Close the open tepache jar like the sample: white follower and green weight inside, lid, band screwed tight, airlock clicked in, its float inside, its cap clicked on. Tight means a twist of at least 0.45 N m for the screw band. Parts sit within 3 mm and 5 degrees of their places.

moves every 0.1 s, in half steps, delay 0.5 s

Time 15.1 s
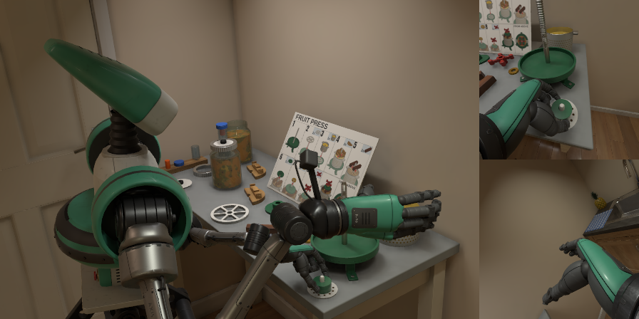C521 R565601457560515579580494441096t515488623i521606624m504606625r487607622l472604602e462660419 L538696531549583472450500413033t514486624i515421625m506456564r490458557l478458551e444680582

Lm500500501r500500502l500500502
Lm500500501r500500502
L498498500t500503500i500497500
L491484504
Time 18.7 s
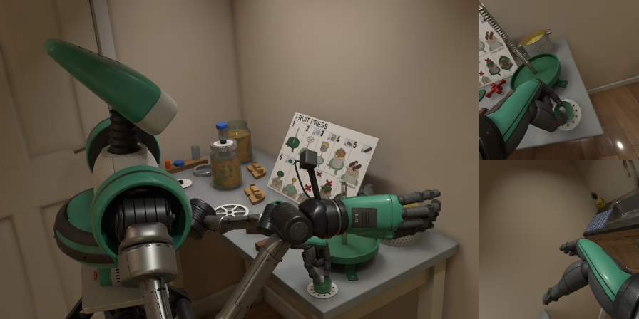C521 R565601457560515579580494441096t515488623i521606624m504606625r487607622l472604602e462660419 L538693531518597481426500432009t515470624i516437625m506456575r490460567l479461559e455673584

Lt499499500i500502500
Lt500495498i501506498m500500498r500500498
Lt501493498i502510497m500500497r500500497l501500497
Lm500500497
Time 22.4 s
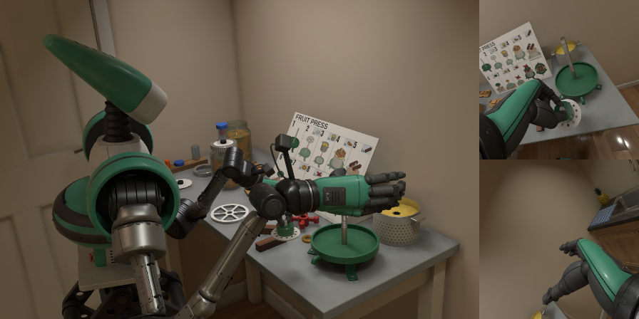C521 R555601481559515579580494441096t515488623i521606624m504606625r487607622l472604602e453660440 L516663558518597482427500432001t516465624i516442625m507455563r490457556l478458551e443675589

B498522501
hold
hold
hold
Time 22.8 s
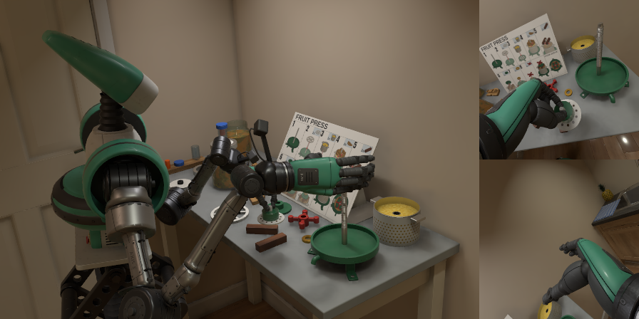C521 R546601503560515579580494441096t515488623i521606624m504606625r487607622l472604602e444660462 L508663580518597481427500432001t516465624i516442625m507455563r490457556l478458551e435675611

hold
hold
hold
L501494522500498500500e496502501
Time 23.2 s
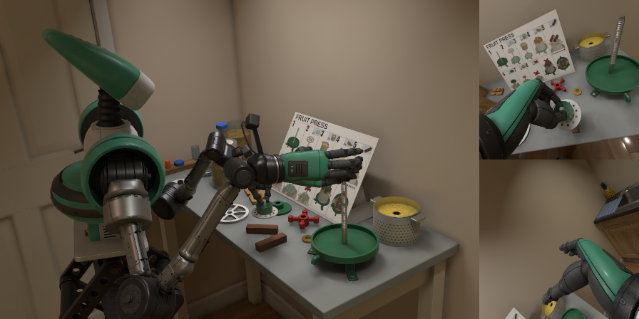C521 R543601510559515579580494441096t515488623i521606624m504606625r487607622l472604602e441660471 L505663587518597481427500432001t516465624i516442625m507455563r490457556l478458551e431675621

L503490544500496500500e493506504
L507484572500492500500e494506509
L510480594500490500500e497504515
L510476606500488500500e502502518
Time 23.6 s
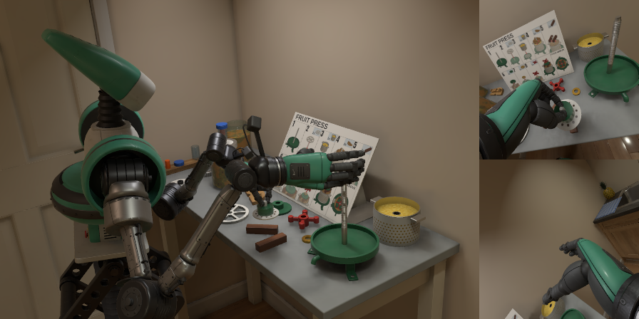C521 R544601509559515579580494441096t515488623i521606624m504606625r487607622l472604602e441660471 L505663586518597482427500432001t516465624i516442625m507455563r490457556l478458551e431675620

L509476611500488500500e505500522
L509474611502488500500e510496527
L512474612502488500500
L512474612502488500500
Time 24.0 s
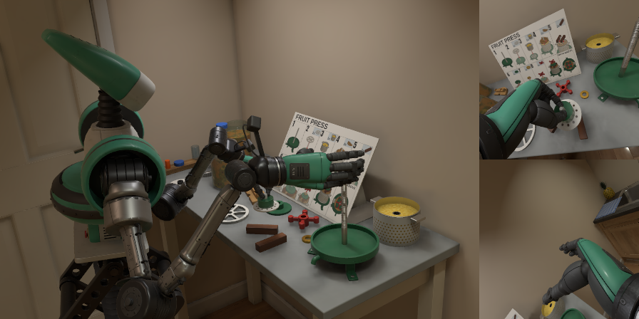C521 R544601509559515579580494441096t515488623i521606624m504606625r487607622l472604602e441660471 L506661597518597482430500429001t516465624i516442625m507455563r490457556l478458551e430676621

L510476612500488500500
L509476611500488500500e519486549
L507476611502488500500e517486560
L501476612502488498500e512486565
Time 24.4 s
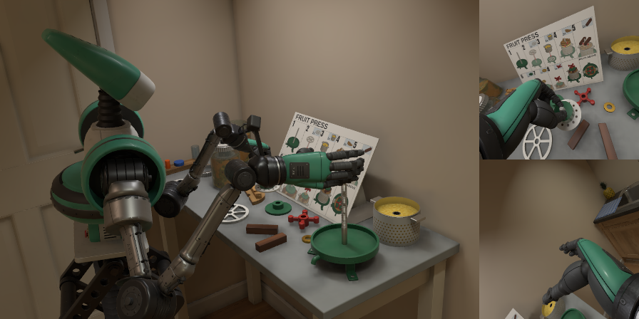C521 R544601509559515579580494441096t515488623i521606624m504606625r487607622l472604602e441660471 L509656620520597483435500424001t516465624i516442625m507455563r490457556l478458551e431675626

L495480613500488498500e504486565
L489482613500488500500e495484573
L481486610502488500500e482482590
L472490610502488500500e472486590
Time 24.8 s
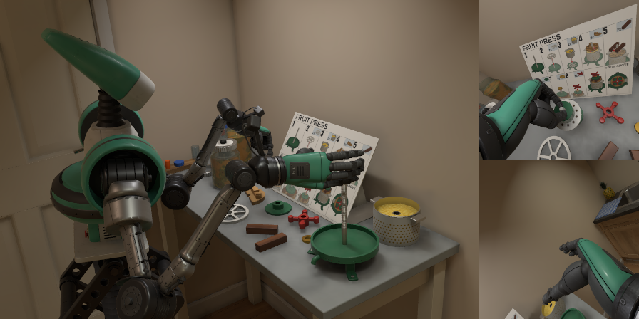C521 R544601509559515579580494441096t515488623i521606624m504606625r487607622l472604602e441660471 L511651643521597485442499419001t516465624i516442625m507455563r490457556l478458551e434673634

L466492609500488500500e472490569
L461492606500488498500e473494547
L457496605502488500500e471496539
L455498604502488500500
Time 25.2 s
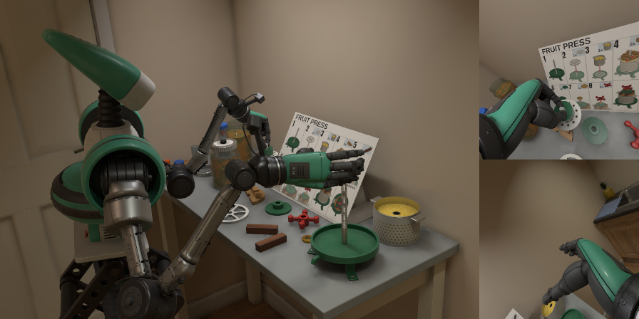C521 R544601509559515579580494441096t515488623i521606624m504606625r487607622l472604602e441660471 L510648667522597486449500414001t516465624i516442625m507455563r490457556l478458551e436670648

L455498604500488500500
L455498604500488500500
L455498606500488500500
L455498604502488500500
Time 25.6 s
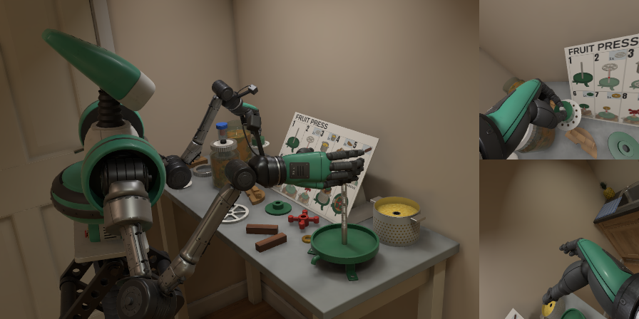C521 R544601509559515579580494441096t515488623i521606624m504606625r487607622l472604602e441660471 L503647689524596488456500410001t516465624i516442625m507455563r490457556l478458551e430667663

L455498604502488500500
L455498604502488500500
L455498604500488500500
L455498604500488500500
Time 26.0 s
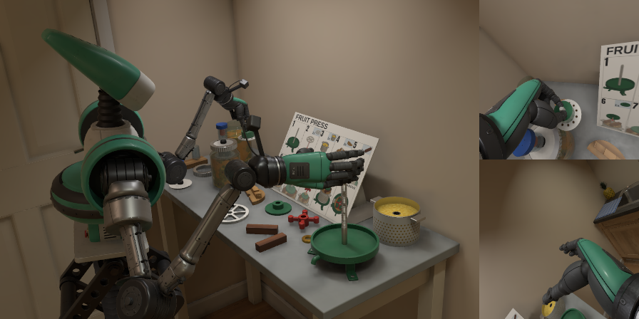C521 R544601509559515579580494441096t515488623i521606624m504606625r487607622l472604602e441660471 L494647711524597490464499407001t516465624i516442625m507455563r490457556l478458551e425666670

L455498604502488500500
L455498604502488500500
L455498604502488500500
L456498599502488500500
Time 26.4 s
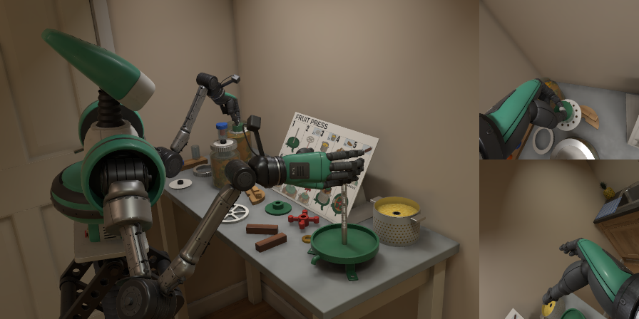C521 R544601509559515579580494441096t515488623i521606624m504606625r487607622l472604602e441660471 L485647733525596492472500404001t516465624i516442625m507455563r490457556l478458551e421663677

L460498590502488500500
L468498570502490500500
L478498550
L489498525
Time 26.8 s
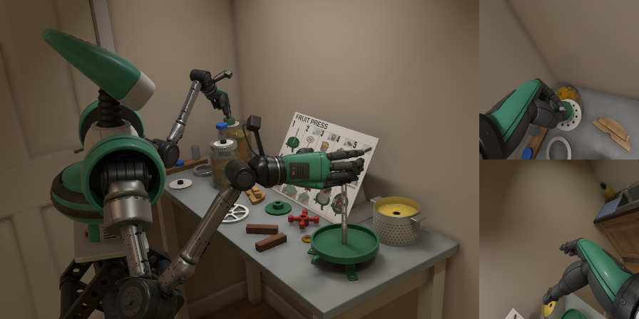C521 R544601509559515579580494441096t515488623i521606624m504606625r487607622l472604602e441660471 L476647755526596494480499402001t516465624i516442625m507455563r490457556l478458551e418657684

L498498509500498500500
hold
hold
L500498498
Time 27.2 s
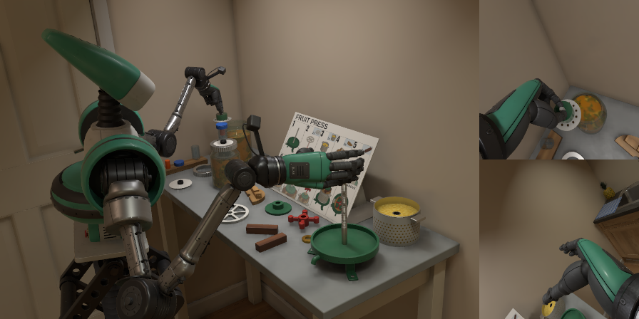C521 R544601509559515579580494441096t515488623i521606624m504606625r487607622l472604602e441660471 L468647772526596496486499401001t516465624i516442625m507455563r490457556l478458551e416650690

hold
hold
hold
hold
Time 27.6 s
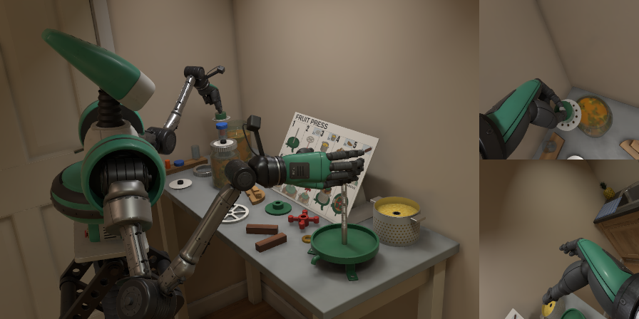C521 R544601509559515579580494441096t515488623i521606624m504606625r487607622l472604602e441660471 L468647774526596496487499401001t516465624i516442625m507455563r490457556l478458551e415647691

L502498498
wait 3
L517500494500500502500
L537502490502500502500
L554504486502500502500
L560506485502500502500
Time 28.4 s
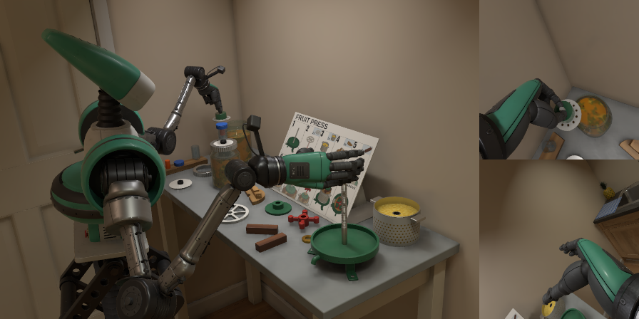C521 R544601509559515579580494441096t515488623i521606624m504606625r487607622l472604602e441660471 L468647774526596496487499401001t516465624i516442625m507455563r490457556l478458551e415648691

L554508484502500502500
L542510487502500502500
L523516493
L508520498
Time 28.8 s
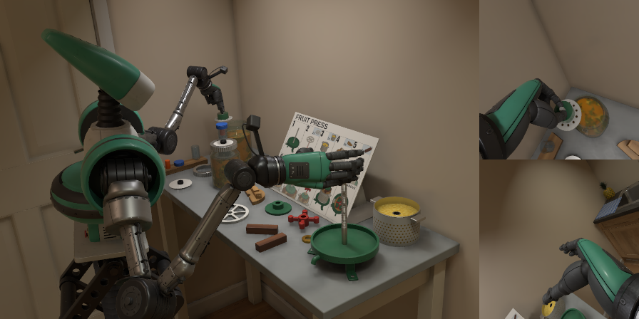C521 R544601509559515579580494441096t515488623i521606624m504606625r487607622l472604602e441660471 L471647773525597497487500401001t516465624i516442625m507455563r490457556l478458551e417647691

L500528500
L500534500
L500538500
L500540500
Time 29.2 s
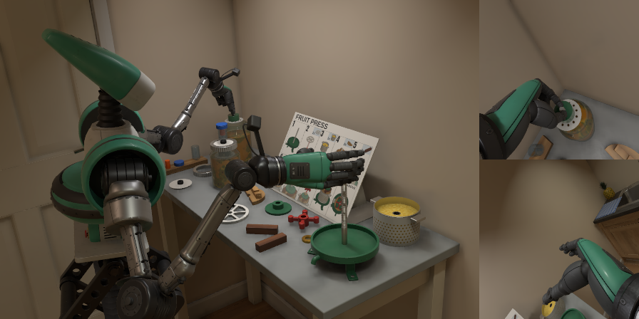C521 R544601509559515579580494441096t515488623i521606624m504606625r487607622l472604602e441660471 L482649770524597498487501401001t516465624i516442625m507455563r490457556l478458551e422646689

L498536500
L498532500
L498518500
hold
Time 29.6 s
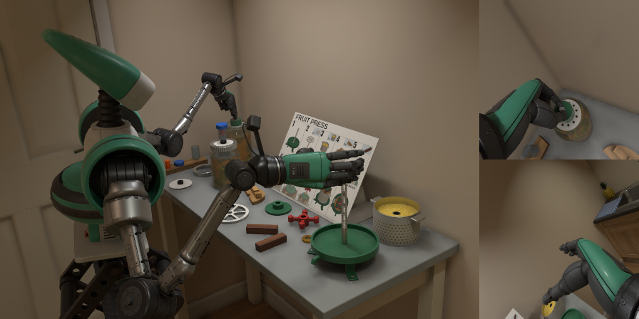C521 R544601509559515579580494441096t515488623i521606624m504606625r487607622l472604602e441660471 L483655770524597498487502401001t516465624i516442625m507455563r490457556l478458551e422649688

hold
hold
Lt500495498i501506498
L502500500t500498500i500502500
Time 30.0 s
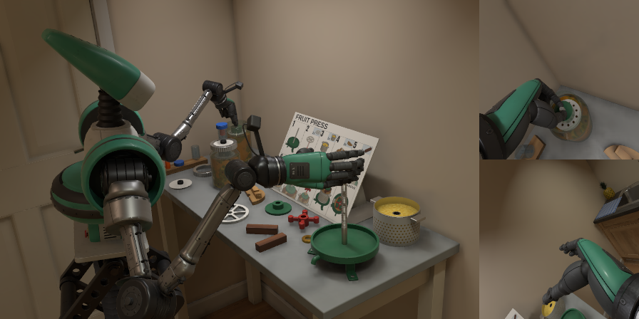C521 R544601509559515579580494441096t515488623i521606624m504606625r487607622l472604602e441660471 L483663770524597498487502401001t516465624i516442625m507455563r490457556l478458551e420653686

Lt500501500i500499500
Lt500501500i500499500
L500500500t500502500i500498500
Lt501503500i500498500
Lt500504500i499497499
Lt500504500
L500494500t500504500i500498500
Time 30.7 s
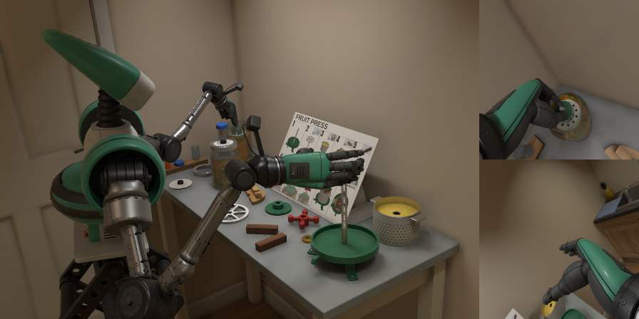C521 R544601509559515579580494441096t515488623i521606624m504606625r487607622l472604602e441660471 L483664770524597498488502401003t516465624i516440626m507455563r490457556l478458551e420653686

L500476498
L497456497t500505500i500495500m500501503r500501502l500501502
L492442491500496498500t499508500i499492500m500501504r500501504l501502503
L482442481501492496500m500501508l501502506
L463466459504482491500m500501507r500501506l500501503
L444494440506472489500i500498500m500500506e460570468
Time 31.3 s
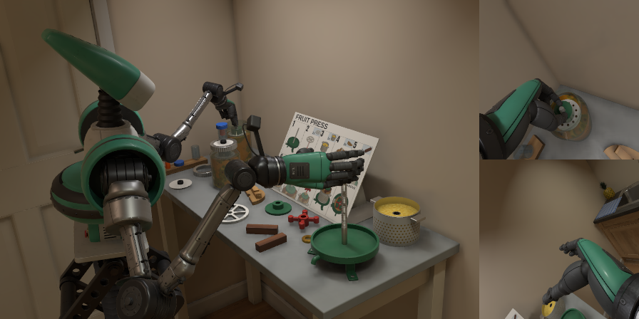C521 R544601509559515579580494441096t515488623i521606624m504606625r487607622l472604602e441660471 L483663770524597498487501401008t516470624i515437625m507455562r490457556l478458551e420653686

L436518430505468487500m500500502r500501505l500500502
L434532430505466487500m500500502r500501503
L436542430505464487500m500500502r500500502
L436548432505464487500r500500501l500500502
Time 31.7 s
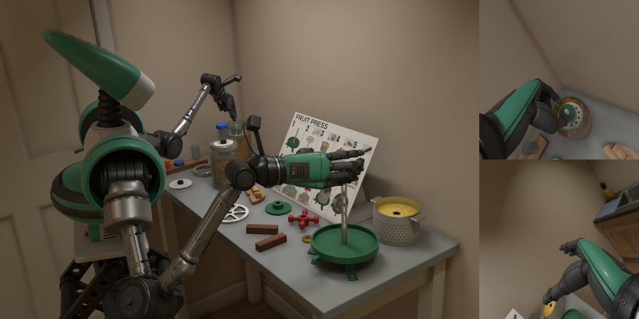C521 R544601509559515579580494441096t515488623i521606624m504606625r487607622l472604602e441660471 L482653768526597499490502401019t516477624i515430625m507456567r490458559l479460554e421651687

L436550432505466487500
L436550432507466486500l501500501
L438548431507464486500l501500501e443546414
L438548431505464487500e418532432
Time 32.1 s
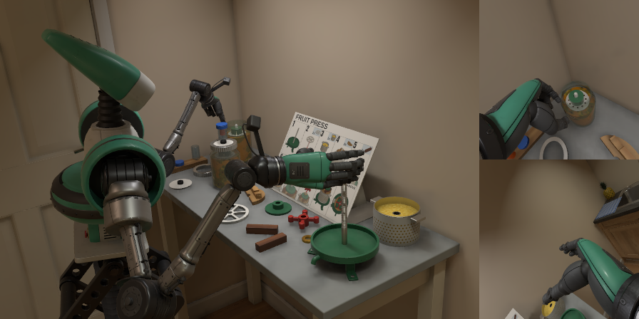C521 R544601509559515579580494441096t515488623i521606624m504606625r487607622l472604602e441660471 L469655756534594510512506401021t515478624i515428625m507457572r490460565l478460557e412666678

L438550431505464487500e395518449
L439552433505466487500e385506459
L439550433505466487500e386494465
L441550433505466487500e394486463
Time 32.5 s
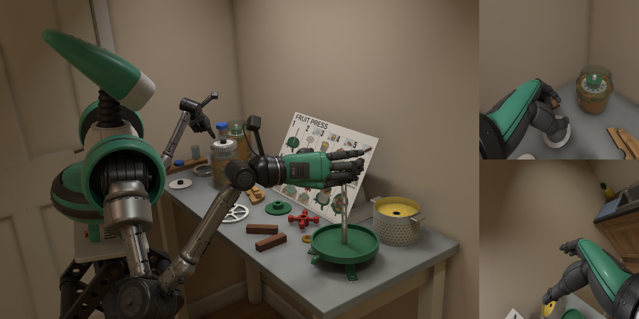C521 R544601509559515579580494441096t515488623i521606624m504606625r487607622l472604602e441660471 L456664742539589524537509408021t515479624i515428625m507457574r490460566l478461559e403680661

L440550431505466487500e405480459
L441550433505466487500e411474466
L444546436505466487500e425472467
L447542444506470489500e447480454
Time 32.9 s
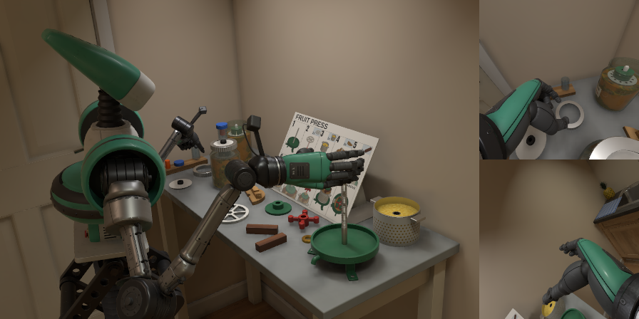C521 R544601509559515579580494441096t515488623i521606624m504606625r487607622l472604602e441660471 L443674729539584538560508421021t515479624i515428625m507457574r490460566l479461560e383685648

L460534455504476491500e469488451
L473526469501484494500
L487512486
L495504497500498500500
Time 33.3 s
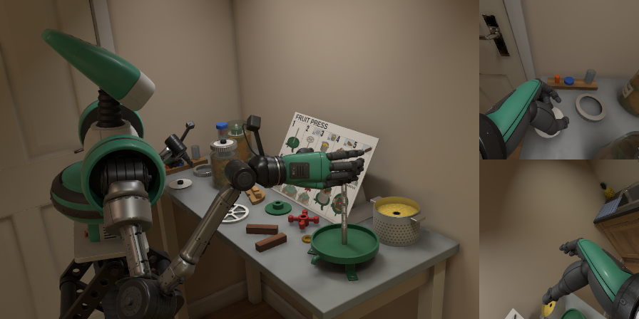C521 R544601509559515579580494441096t515488623i521606624m504606625r487607622l472604602e441660471 L431683715536578551578504438021t515479624i515428625m507457574r490460566l479461560e363681640

hold
L500500500
hold
hold
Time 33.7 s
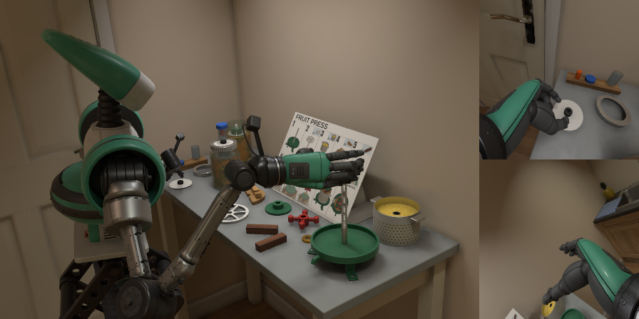C521 R544601509559515579580494441096t515488623i521606624m504606625r487607622l472604602e441660471 L422690706532573560588500453021t515479624i515428625m507457574r490460566l479461560e355677632

L502514512e496498519
L505526523e493496536
L508532529e499498533
L510530529500498498500t500498501i500503500e508502521
L511528524t500496500i500505500
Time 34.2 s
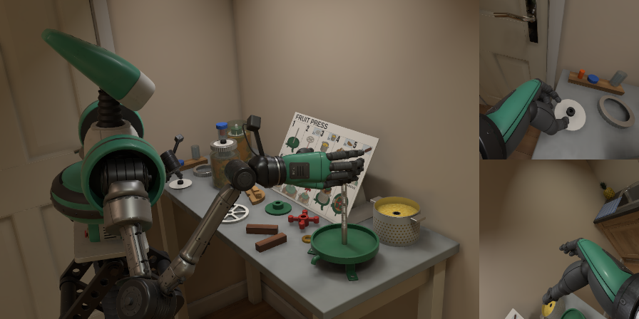C521 R544601509559515579580494441096t515488623i521606624m504606625r487607622l472604602e441660471 L421690706531573560589500454021t515479624i515428625m507457574r490460566l479461560e354677631

L510522520t500496500i500505500
L506512511t500495500i500505500
L501504506i500505500
Lt499497500i500505500
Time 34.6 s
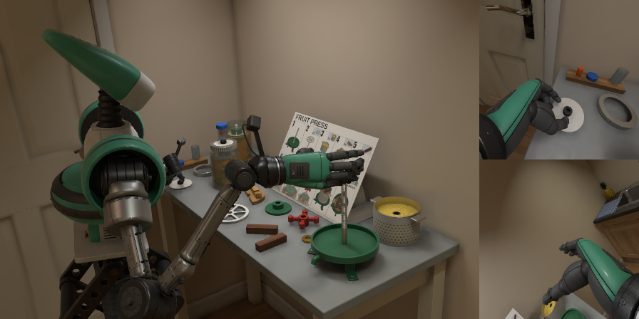C521 R544601509559515579580494441096t515488623i521606624m504606625r487607622l472604602e441660471 L423696710531573560589500454021t515479624i515428625m507457574r490460566l479461560e354677636

L500502500t499496500i500505500
Lt499496500i500506500
Lt499496500i500501500
L500500500t500497499i501505498
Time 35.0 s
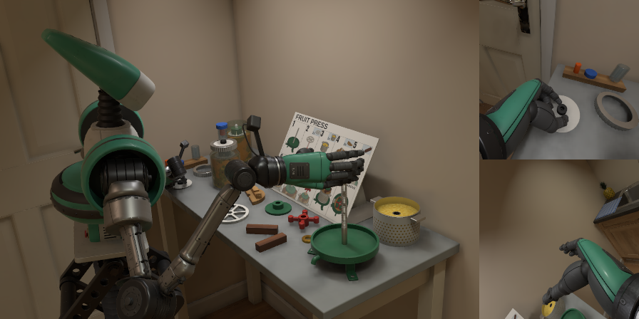C521 R544601509559515579580494441096t515488623i521606624m504606625r487607622l472604602e441660471 L424699714531573561589500455014t516474624i515433626m507457574r490460566l479461560e356678638

L500484500t500493498i501510497m500500498r500500498l500500498
L500462500498502500500t501490497i502513496m500500497r500500497
L508444507500504500500t500493498i501507498m500500497l501500497
L517434513500508500500t500494499i501505499m500500497r500500497e515502534
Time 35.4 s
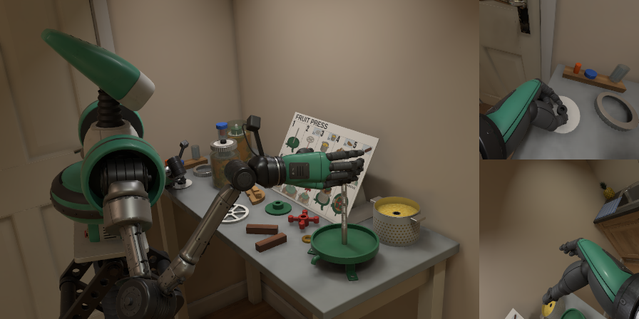C521 R544601509559515579580494441096t515488623i521606624m504606625r487607622l472604602e441660471 L424699714531573561589500455010t515471625i515437626m507457574r490460566l479461560e356678638

L534430527500516500500m500500497r500500497l500500498e523502552
L550430541500524502500m500500497l500500498e530502563
L557430549500530502500t501493498i501506498m500500497r500500497l500500498e539500567
L560428551500530500500t501492498i501508498m500500497l500499498e541496567
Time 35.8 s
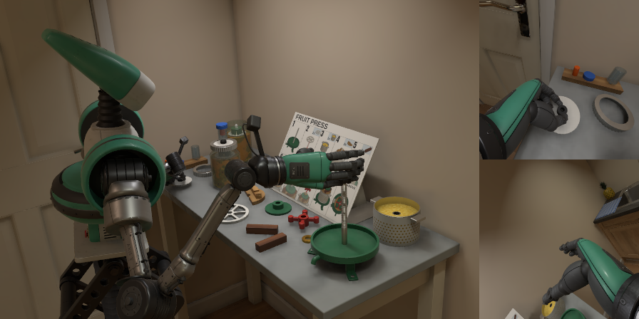C521 R544601509559515579580494441096t515488623i521606624m504606625r487607622l472604602e441660471 L424695714532574560589499454009t515471624i515439625m507457572r490460564l479460558e357678638

L560428551500530500500t501491497i501509497m500500497r500499497l500499498e543490569
L560428551500530500500t501490497i501510497m500500497l500499498e545486568
L560430553500532500500t501489497i502512496r500499498l500499498e545480568
L561432557502532500500t501487496i502512496m500499498r500499498e545476566
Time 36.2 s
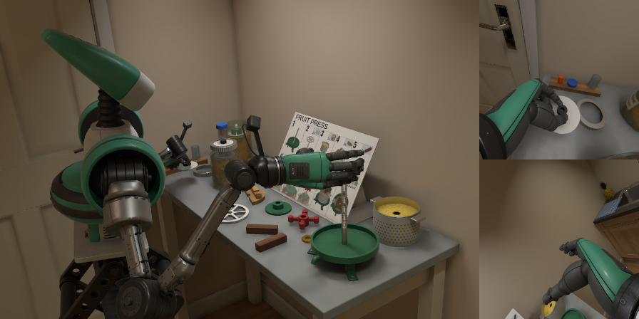C521 R544601509559515579580494441096t515488623i521606624m504606625r487607622l472604602e441660471 L433681720539574555582500443009t515471625i516438626m507456568r490460561l479460555e361679648

L561440567502532500500l500499499e540470563
L559452575500532500500r500499499e537466558
L553468587500532498500r499499499e529466551
L548482592500532498500
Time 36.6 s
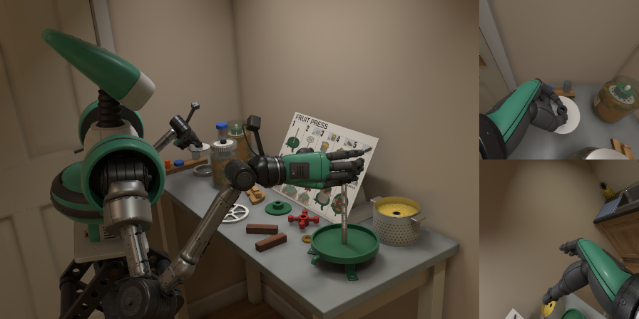C521 R544601509559515579580494441096t515488623i521606624m504606625r487607622l472604602e441660471 L446666730550574545568500426009t515471624i515438625m507456565r490459558l478459553e371677662

L544494591500530500500
L538498584502526500500
L528502566502520500500
L520502547502514498500
